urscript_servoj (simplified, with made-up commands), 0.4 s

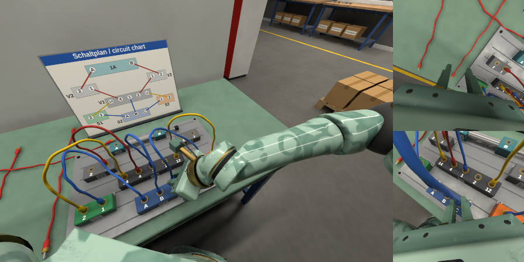R joints 95 11 -106 125 67 -55 59, 301 120 96, 9 62 -78, 99 -13 1, 13. L joints 91 134 -79 132 135 -113 -89, 154 521 177, 1 -1 -100, 82 -57 1, 34. Torso joints 342. Base. Head 12 47. Camera 142 17 497, 66 14 -74, 21 -98 0
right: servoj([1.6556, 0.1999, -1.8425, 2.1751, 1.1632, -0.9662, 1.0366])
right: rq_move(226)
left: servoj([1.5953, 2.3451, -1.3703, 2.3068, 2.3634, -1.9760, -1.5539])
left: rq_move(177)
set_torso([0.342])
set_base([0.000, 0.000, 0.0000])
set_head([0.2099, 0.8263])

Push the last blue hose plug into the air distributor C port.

right: servoj([1.6174, 0.2076, -1.8526, 2.1657, 1.1188, -0.9531, 1.0288])
right: rq_move(255)
set_base([0.000, 0.000, 0.0001])
set_head([0.2083, 0.8263])
